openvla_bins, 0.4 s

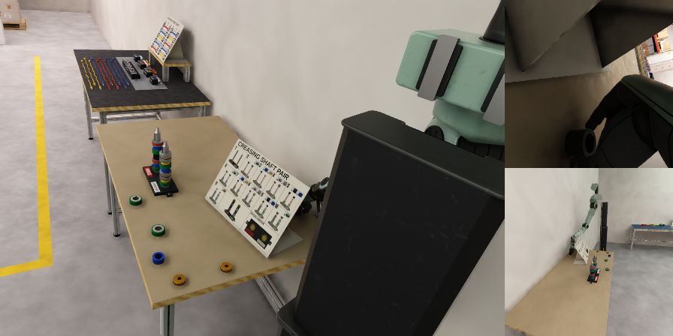R 194 172 1567, 9 52 85, -91 -30 29, 27, tips 20 23 149, 20 86 150, 8 53 89, -14 49 79. Base. Camera 947, 13 -85 -51

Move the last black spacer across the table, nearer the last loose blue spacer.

128 130 131 128 128 128 14 128 134 127 129 121 127 128 128 128 128 128 128 128 128 128
